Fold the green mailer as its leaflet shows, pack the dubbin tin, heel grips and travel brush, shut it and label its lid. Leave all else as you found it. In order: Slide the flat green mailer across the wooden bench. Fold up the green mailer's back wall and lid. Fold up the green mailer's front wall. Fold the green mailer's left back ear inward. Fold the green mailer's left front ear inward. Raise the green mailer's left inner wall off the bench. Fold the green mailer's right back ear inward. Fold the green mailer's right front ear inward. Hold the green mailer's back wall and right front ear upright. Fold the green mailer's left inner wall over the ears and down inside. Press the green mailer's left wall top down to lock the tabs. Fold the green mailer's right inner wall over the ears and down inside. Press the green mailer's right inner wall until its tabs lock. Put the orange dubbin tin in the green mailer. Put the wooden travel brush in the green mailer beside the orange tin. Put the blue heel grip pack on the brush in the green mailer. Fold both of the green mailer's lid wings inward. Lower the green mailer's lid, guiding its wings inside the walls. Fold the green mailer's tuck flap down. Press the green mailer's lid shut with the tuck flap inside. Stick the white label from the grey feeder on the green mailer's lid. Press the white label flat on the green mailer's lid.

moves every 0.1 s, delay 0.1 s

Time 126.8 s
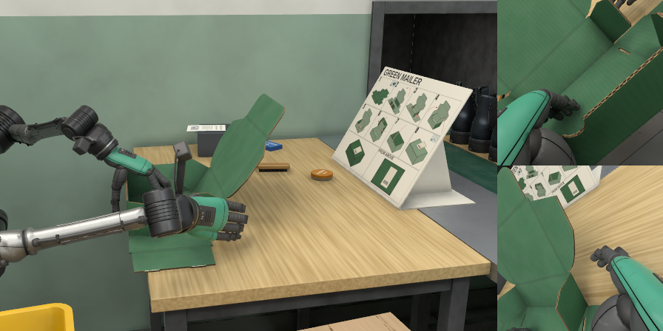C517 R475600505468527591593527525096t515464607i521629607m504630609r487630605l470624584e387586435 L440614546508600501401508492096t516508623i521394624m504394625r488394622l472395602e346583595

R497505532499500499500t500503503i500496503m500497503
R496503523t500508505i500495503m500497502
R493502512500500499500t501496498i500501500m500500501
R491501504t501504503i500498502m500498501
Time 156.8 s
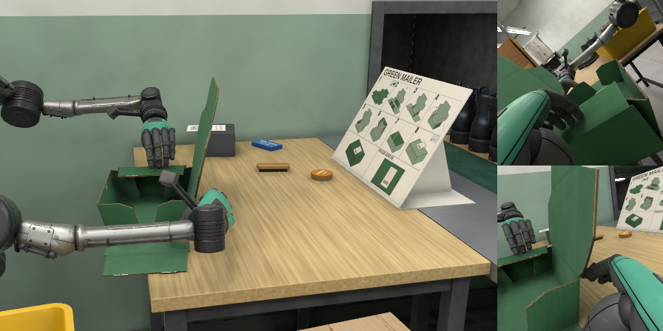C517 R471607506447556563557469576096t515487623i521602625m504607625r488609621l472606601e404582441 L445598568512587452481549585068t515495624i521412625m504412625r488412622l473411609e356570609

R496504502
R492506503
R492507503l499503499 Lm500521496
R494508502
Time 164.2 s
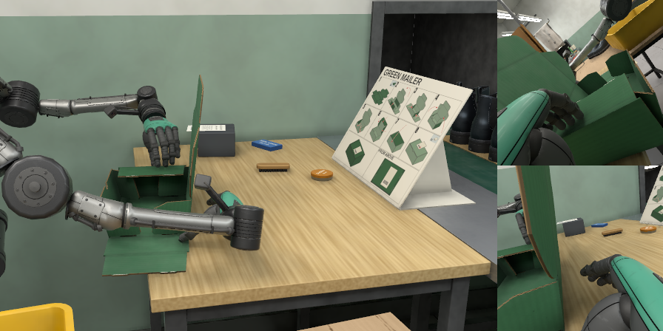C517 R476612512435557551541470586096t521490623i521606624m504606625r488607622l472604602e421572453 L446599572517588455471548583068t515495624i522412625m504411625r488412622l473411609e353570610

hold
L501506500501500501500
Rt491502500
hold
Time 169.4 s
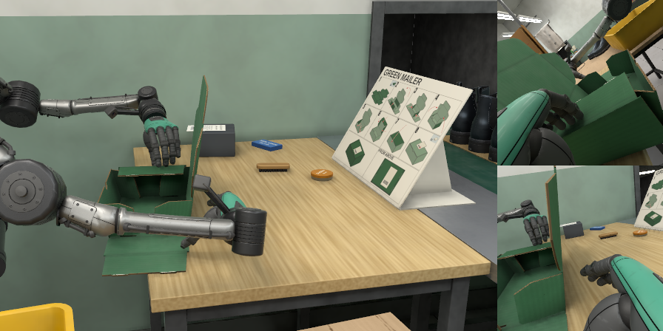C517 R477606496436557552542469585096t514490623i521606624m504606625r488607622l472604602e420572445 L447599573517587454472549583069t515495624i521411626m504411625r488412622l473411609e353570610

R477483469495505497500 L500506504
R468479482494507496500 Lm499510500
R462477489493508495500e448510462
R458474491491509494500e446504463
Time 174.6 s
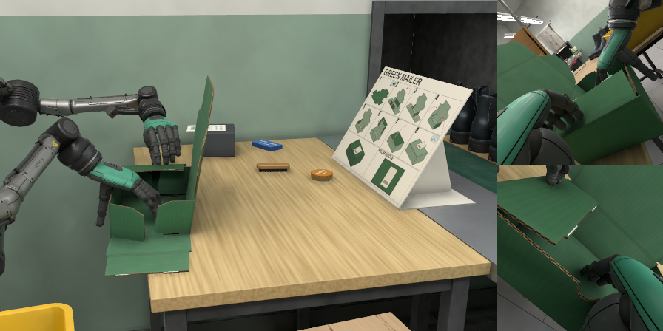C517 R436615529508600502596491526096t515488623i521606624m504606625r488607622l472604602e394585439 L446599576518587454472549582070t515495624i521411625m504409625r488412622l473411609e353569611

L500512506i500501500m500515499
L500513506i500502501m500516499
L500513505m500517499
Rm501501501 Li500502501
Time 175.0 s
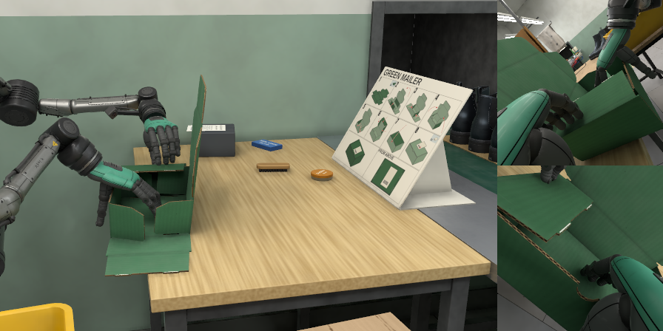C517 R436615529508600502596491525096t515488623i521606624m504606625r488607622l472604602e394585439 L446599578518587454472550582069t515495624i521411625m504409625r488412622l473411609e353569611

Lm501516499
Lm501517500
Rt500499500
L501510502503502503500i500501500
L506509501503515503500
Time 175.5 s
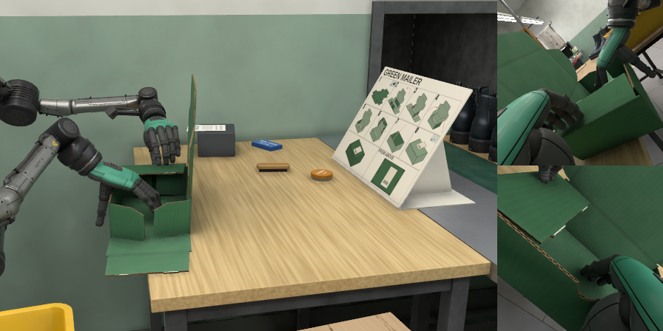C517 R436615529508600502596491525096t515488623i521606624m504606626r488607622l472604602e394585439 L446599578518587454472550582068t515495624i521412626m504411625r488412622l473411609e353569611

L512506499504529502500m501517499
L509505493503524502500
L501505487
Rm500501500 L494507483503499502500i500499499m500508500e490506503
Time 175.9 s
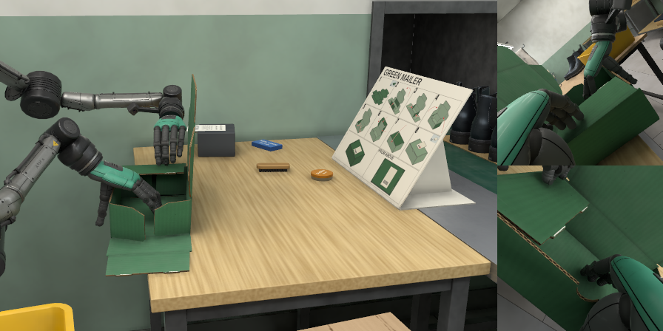C517 R436615529508600502596491525096t515487623i521606624m504606626r488607622l472604602e394585439 L449598576504587451496549587063t515495624i521413626m504421624r488412622l473411609e369563606

L491509479503496502500m500502502
Rt499501500m500501500 L489510478502496502500i500499500m501497503
L489510479502497502500m501493504
L491511482503498502500m501490504
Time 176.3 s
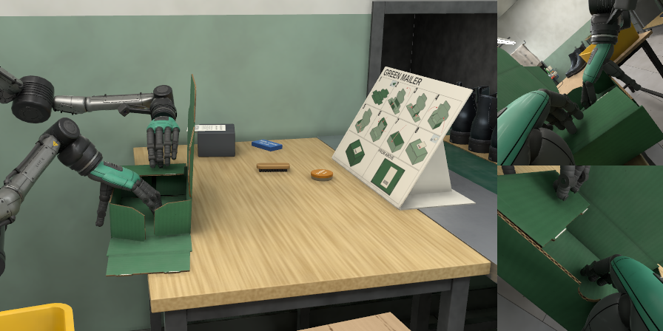C517 R436615529508600502596492525096t515488623i521606624m504607625r488607622l472604602e394585439 L446598568507588452491548587061t515495624i521412625m504426622r488412622l473411609e364566607

Rt501500500 L493511485m501489504
L496509491m501490503
L500503497501500501500m500494502
Rm501501501 L501501500
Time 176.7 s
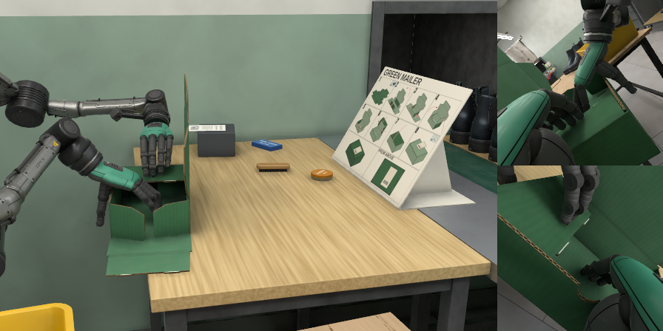C517 R436615529508600502596492525096t515488623i521606624m504606625r488607622l472604602e394585439 L443601563506589455489546588068t515495624i521412626m505411627r488412622l473411609e360569607

Lm500499500
Rm501501502 Lm500500499
hold
Lm499501499
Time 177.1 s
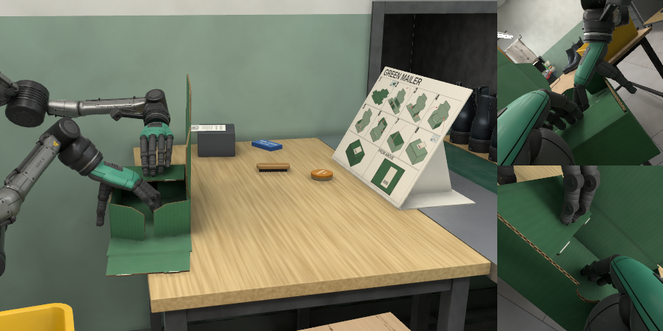C517 R436615529508600502596492525096t516488623i521606624m504606625r488607622l472604602e394585439 L443601563506589455489545588069t515495624i521412626m505410627r488412622l473411609e360569607

Rm500501501
Lm499502499
Rt500501500 Li500501500
Lm500502499
hold
Rt499501500 Lm500502500
Rm500502500
Rt500502500
Lm501502500
hold
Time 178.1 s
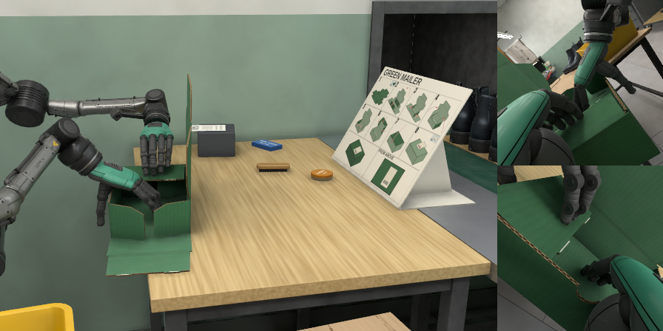C517 R436615529508600502596492525096t515491623i521606624m504606625r488607622l472604602e394585439 L443601563506589455489546588068t515495624i521412625m504411625r488412622l473411609e360569607

Rt500501500
Rt500502501m501502501
hold
hold
Rt501500500
Lm500502501
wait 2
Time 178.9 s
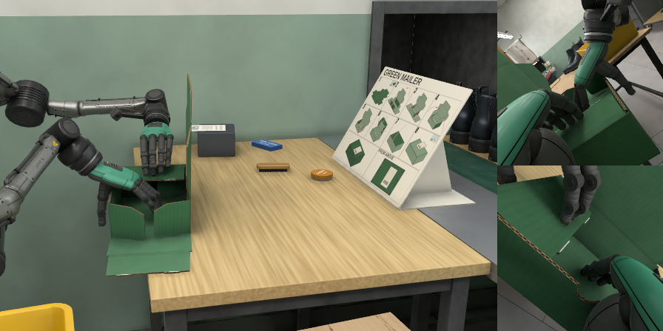C517 R436615529508600502596491525096t516492624i521606624m504606625r488607622l472604602e394585439 L443601563506589455489546588068t515495624i521412625m504411625r488412622l473411609e360569607

Lm500503500
hold
hold
Rt499500500m500502500
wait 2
Lm500503499
hold
Li500500499
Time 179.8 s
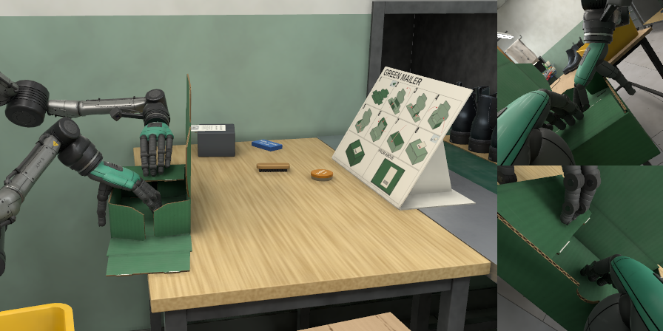C517 R436615529508600502596492525096t515492623i521606624m504607625r488607622l472604602e394585439 L443601563506589455489546588068t515495624i521412625m504412625r488412622l473411609e360569607

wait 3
Rm501501501 Li500500501
hold
Rt501500500
hold
Lm500502501
hold
Rm500501502
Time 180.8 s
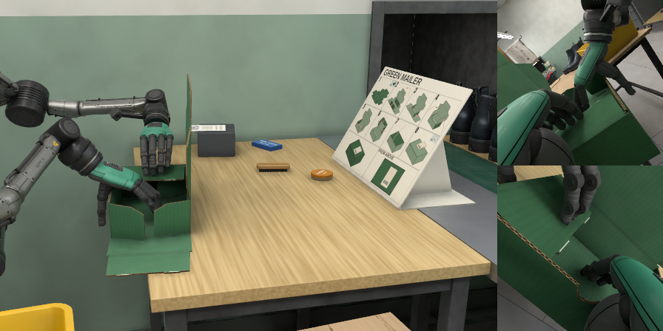C517 R436615529508600502596492525096t516492623i521606624m504606625r488607622l472604602e394585439 L443601563506589455489546588068t515495624i521412625m504412625r488412622l473411609e360569607

hold
Rt499500500
hold
hold
Rm501502500
hold
Lm500503499
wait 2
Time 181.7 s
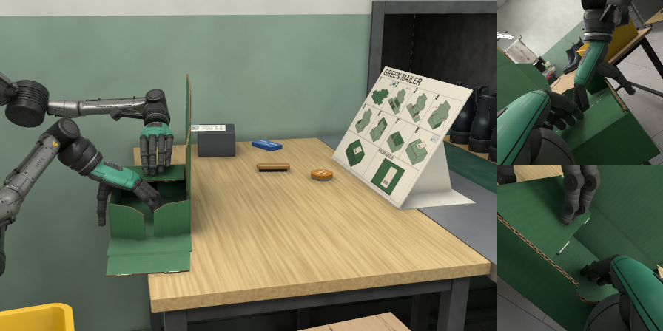C517 R436615529508600502596491525096t515492623i521606624m504606625r488607622l472604602e394585439 L443601563506589455489546588068t515495624i521412625m504412625r488412622l473411609e360569607

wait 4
Lm500502500
Rm500502500
hold
Rt501500500 Lm500502501
hold
hold
hold
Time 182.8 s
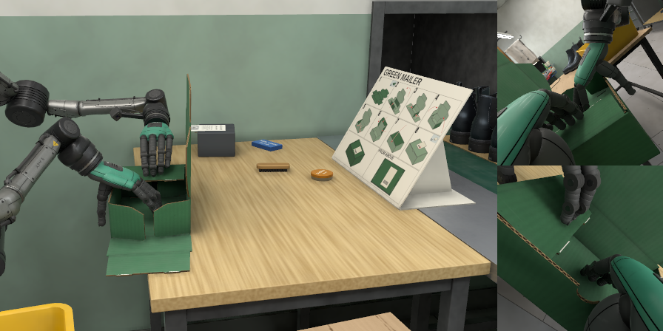C517 R436615529508600502596492525096t516492623i521606624m504607625r488607622l472604602e394585439 L443601563506589455489546588068t515495624i521412625m504412626r488412622l473411609e360569607

hold
Rm500501501
Rt499500499 Lm500502500
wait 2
Rm501501501 Lm500502499
hold
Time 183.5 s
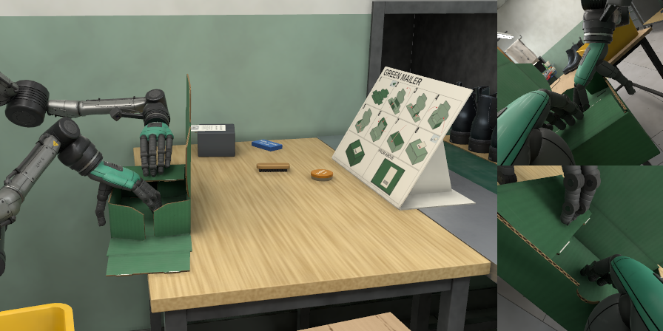C517 R436615529508600502596492525096t515492622i521606624m504607625r488607622l472604602e394585439 L443601563506589455489546588068t515495624i521412625m504412626r488412622l473411609e360569607

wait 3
Rm501501502
Lm500503500
hold
hold
Rt501500500m500502500
Lm500502501
hold
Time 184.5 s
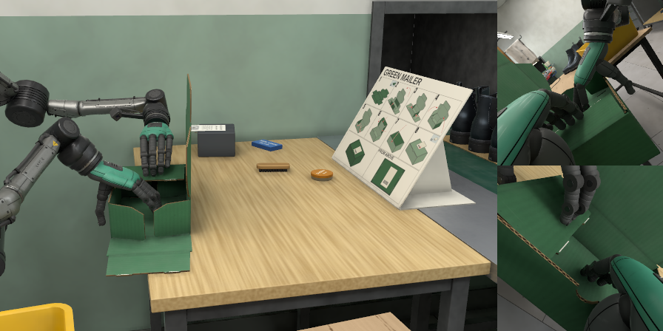C517 R436615529508600502596491525096t516492622i521606624m504606626r488607622l472604602e394585439 L443601563506589455489546588068t515495624i521412625m504412625r488412622l473411609e360569607

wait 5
Lm500502500
Rt499500500
hold
Lm500502499
hold
Rm501502500
hold
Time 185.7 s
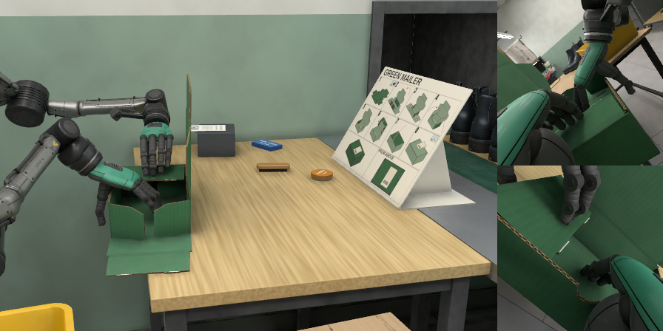C517 R436615529508600502596492525096t515492622i521606624m504607625r488607622l472604602e394585439 L443601563506589455489546588068t515495624i521412625m504412625r488412622l473411609e360569607

hold
hold
hold
Lm500502501
hold
Rt501500500
hold
Rm500501501
Lm500502500
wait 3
Rt499500500
hold
Lm500502499
Rm501501502 L501502499502499500500t500496500i500504500m500501500r500504500l500502500
L501505496505499501500t500494500i500505500r500505500l500504500
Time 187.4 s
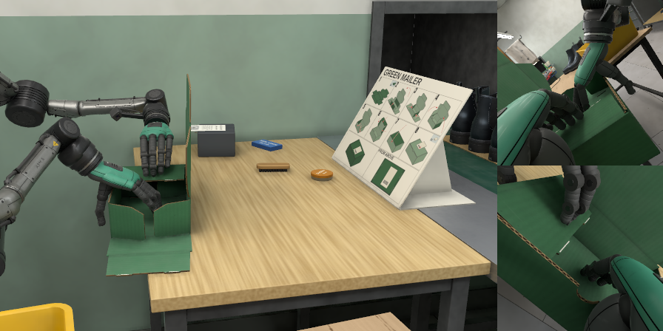C517 R436615529508600502596492525096t515492622i521606624m504607625r488607622l472604602e394585439 L443601563506589455489546588068t515495624i521412625m504412625r488412622l473411609e360569607

L500507494509500501500i500499500m500500501r500505500l499502500
L500508495511500502500t500495500i500499500m500501500r500505500l499499499
Rm501501500 L501508498511500502500t500496500m500501500r500505500l499497498
L501511499511500502500t500496500m500501500r499500500l499497498
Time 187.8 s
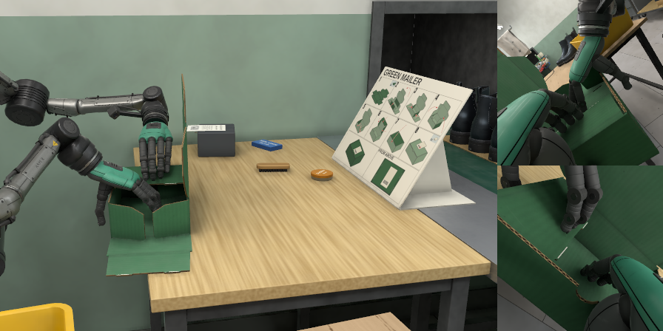C517 R436615529508600502596491525096t515492622i521606624m504606626r488607622l472604602e394585439 L443602561505593464488536592063t515489624i521412625m504411625r488417622l473417611e360568608

L501514499511500502500t501493500i500504500m500502500l499497498
L501513499511500503500l499497498
L500513501511500503500r500502500l499497498
Rt501500500m500501501 L501512501509500502500t500495499i500505500m500504500r500501500l499499498
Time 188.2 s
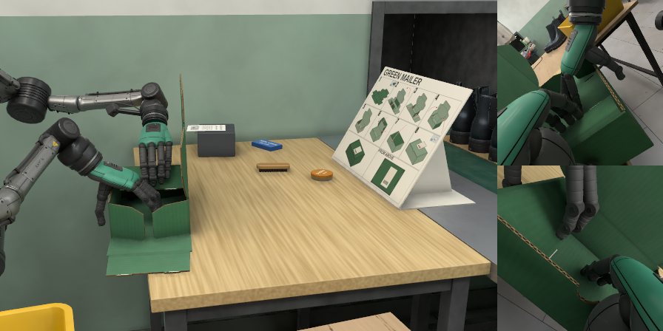C517 R436615529508600502596491525096t515492622i521606624m504607625r488607622l472604602e394585439 L443605562504597477488523597057t515485624i521413625m504412625r487416621l473418611e361567609

L501507502506500501500t500495499i500505500r500501500l499500498
L501507502505500501500i500505500m500503500l499502498
L501507503505500500500t500496500i500505500m500503500
L501505503503500500500m500503500r500501500l500502500
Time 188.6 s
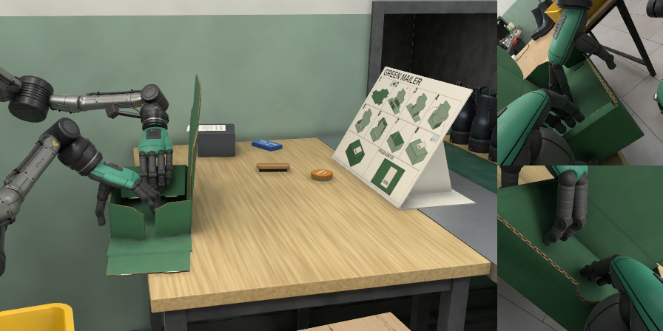C517 R436615529508600502596491525096t516492622i521606624m504607625r488607622l472604602e394585439 L443608563502599487487513598048t515480624i521418625m504416625r487418621l473419609e362566609

L501503504502500500500t500496500i500504500m500503500l500502500
L501502504i500504500m500503500l500503500
Rt499500501 L500502504501500501500t500497500i500504500m500503500r500501500
Rm501500501 L500501504t500497500i500504500l500502500
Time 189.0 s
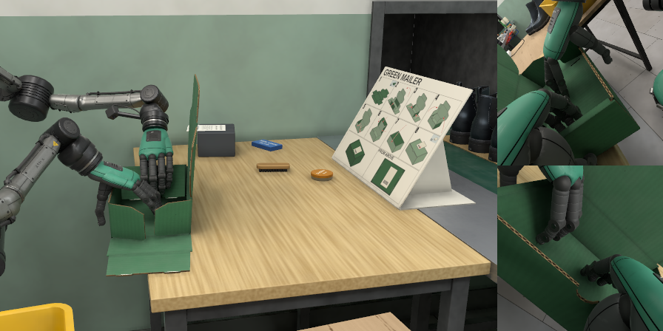C517 R436615529508600502596492525096t516492622i521606624m504607625r488607622l472604602e394585439 L443610564502600491487509599041t516476624i521420625m504419625r487419621l472421609e362566609

Rt499501500 L501500504i500505500m500502500l500502500
Rt500501501 Lt500498500m500503500r500501500l500502500
Rt500501500m500499501 Lt500498500i500505500l500502500
R501500500500500500500 Lt500498500i500505500m500503500l500502500
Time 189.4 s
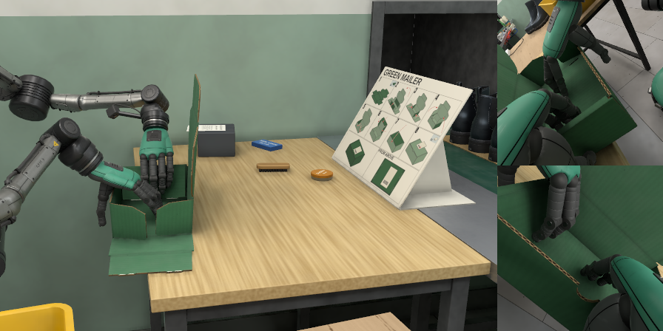C517 R436615529508600502596492525096t515492623i521606624m505608625r488607622l472604602e394585439 L443610565501600491487509599036t516473624i521422625m504421625r487419621l472424609e362566609

Rt500500499m499498501 Lt500498499i500505499r500501500l500502500
Rt500498500m499498500 Lt500496499i500505499m500503499l500502500
Lt500495499i500505500m500503500r500501500l500502500
Rt500499500 L499500499t500494499i500505500r500501500
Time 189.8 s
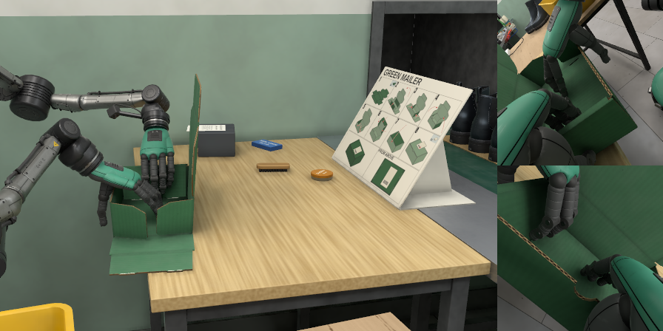C517 R437615529509600502596491526096t515492623i521606624m504607626r488607622l472604602e395585439 L443610566501600491487509599033t516472623i521425625m504424625r487420622l472427609e362566610

Lt500493498i500506499m500502500
R499501500500500501500m500499500 Lt501491498i500507499m500503500r500502500l500502500
R499505500500500503500 L500499501t501489498m500503499
R498508500499500505500t500501500 Lt501489497i500506499m500503499r500502500
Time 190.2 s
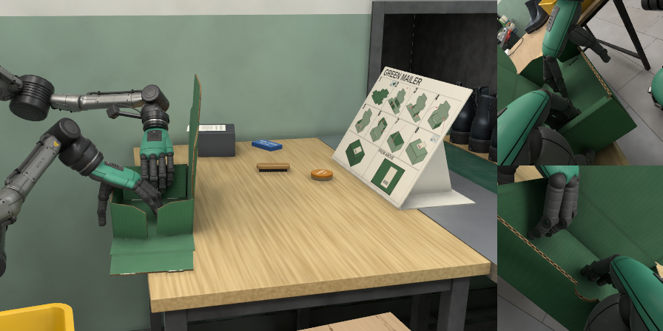C517 R437615529509600502596491525096t515491623i521606624m504607625r488607622l472604602e394585439 L443610565501600491487509599028t516470623i521427625m504427625r487422622l472428609e362566610

R498508499t500502500 L500499502t501487496i499507498m500504499r500502500l501502500
Rm501497501 L500499502t501487496i499508498r500502500
Rm501495502 Lt502486496m500503500r500502500
Rt500501501 Lt502486496i500508499r500503500l500501500
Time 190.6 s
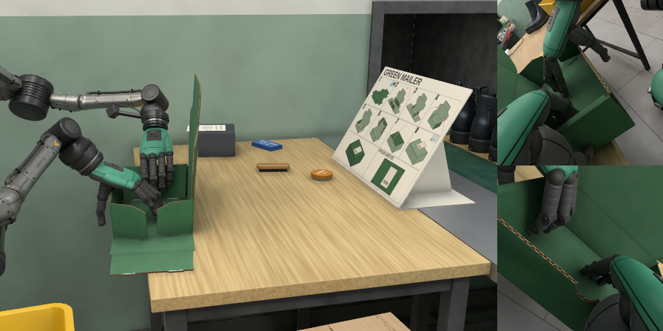C517 R436615529507600502596493525096t516492623i521606624m503609624r488607622l472604602e394585439 L442610566501600491487509599022t515467623i521430625m504429625r487424622l473431609e362565610

Rm501494502 Lt502485495i500509498m500504499
Lt502484495i500511498m500505499r500503499l500501500
Rt501500500m502493503 Lt503483494i500512497m500506498r500503499l500501500
Rt500500499 Lt503481493m500506498l500501500
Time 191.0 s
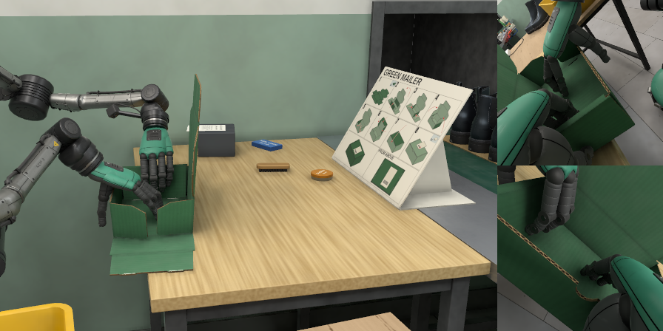C517 R436615529508600502596492525096t516493624i521606624m503609624r488607622l472604602e394585439 L442610566501600491487509599021t515466623i521430625m504430625r487428621l473432609e362565610

Rm502493503 Lt503480492i500513497m500507498r500502500l500501500
Rm501492503 Lt503479492
Rt500500501
Lt503477491i499515496m500507498r500502500l500501500
Rm501492503 Lt503476490m500508498
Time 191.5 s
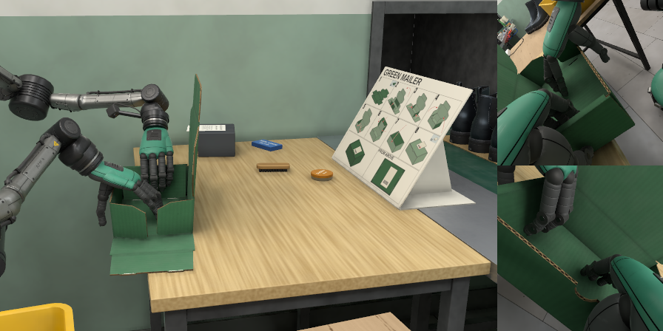C517 R436615529508600502596492525096t516492623i521606624m504608625r488607622l472604602e394585439 L442610566501600491487509599021t515466623i521430625m504430625r487430621l473433609e362565610

Rt500500499 Lt504475489i499516495r500502500
Rt500500499m502491502 Lt504474488m501508497r500502500
Lt503477490i500514496
Rt500501501m502490502 Lt503482493i500511497m500506498
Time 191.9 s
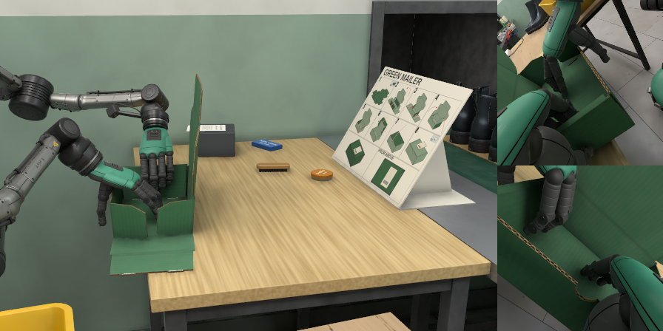C517 R436615529508600502596491525096t516492623i521606624m504608625r488607622l472604602e394585439 L442610566501600491487509599019t515465623i521432625m504431625r487432621l473434609e362565610

Rt500501501 Lt502486495i500508498m500504499
Lt502489497i500507499m500503499
Lt502492498i500505500m500502500
Rt500500499 Lt501493498i500504499r500500501
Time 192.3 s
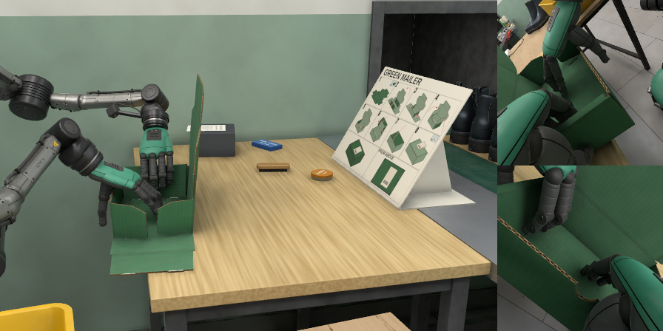C517 R437615529508600502596491525096t516493624i521606624m504607625r488607622l472604602e394585439 L442609566501600491487509599019t516466624i521432625m504432625r487432621l473434609e362565610

Rt500499499m501490502 Lt501495499i499502500m500501500
Lt501498500i500501500
Rm501489502 Lt501499500i500501500m500500499r500501500
Lt501499500
Lt501500500i500500499
